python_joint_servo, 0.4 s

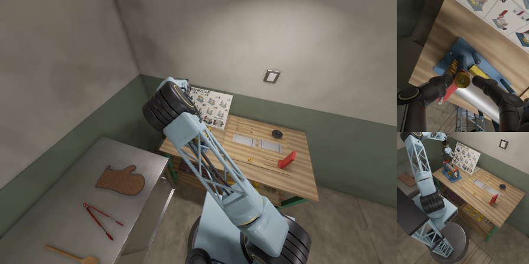R joints -66 56 -44 79 42 61 78, 663 538 1048, 0 0 -100, 44 -90 0, 35, tips 0 -30 176, 30 124 157, 0 28 178, -30 125 157. Torso joints 633. Base. Head 17 52. Camera 13 249 1776, 59 17 -79, 29 -96 1
arm.servo_j([-1.150, 0.985, -0.766, 1.373, 0.733, 1.064, 1.368])
arm.gripper.move(0.035)
arm.move_thumb(0.000, -0.030, 0.176)
arm.move_index(0.030, 0.124, 0.157)
arm.move_middle(0.000, 0.028, 0.178)
arm.move_ring(-0.030, 0.125, 0.157)
torso.move(0.633)
base.move(0.000, 0.000, 0.000)
head.move(0.289, 0.901)

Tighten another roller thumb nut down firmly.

arm.servo_j([-1.157, 0.985, -0.772, 1.378, 0.737, 1.059, 1.390])
arm.gripper.move(0.024)
arm.move_thumb(0.000, -0.025, 0.176)
arm.move_middle(0.000, 0.022, 0.178)
arm.move_ring(-0.030, 0.124, 0.157)
head.move(0.287, 0.901)
